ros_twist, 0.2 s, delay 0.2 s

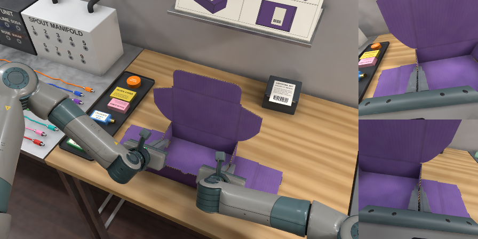R 669 -108 880, 79 4 -62, 5 -100 0, 3. L 658 124 898, 83 2 -56, 2 -100 0, 2. Base. Camera 58 -248 1785, 60 31 -74, 44 -90 -2

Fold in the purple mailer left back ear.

right_twist: {linear: {x: 0.000, y: 0.000, z: 0.000}, angular: {x: 0.00, y: 0.00, z: 0.00}}
right_gripper: {position: 0.000}
left_twist: {linear: {x: 0.000, y: 0.000, z: 0.000}, angular: {x: 0.00, y: 0.00, z: 0.00}}
left_gripper: {position: 0.016}
cmd_vel: {linear: {x: 0.000, y: 0.000}, angular: {z: 0.00}}
